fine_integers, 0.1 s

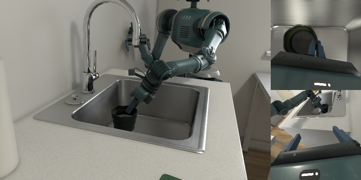R 404 18 276, 31 87 -38, 93 -37 -6, 110. L 648 418 110, 39 -38 -84, -81 -58 -11, 6. Camera 1040 1193 505, -44 -83 -34, -89 46 4
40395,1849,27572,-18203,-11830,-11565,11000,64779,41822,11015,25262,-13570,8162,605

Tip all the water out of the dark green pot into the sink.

40373,1831,27580,-18202,-11829,-11568,11000,64125,41450,10921,25378,-12840,7796,10
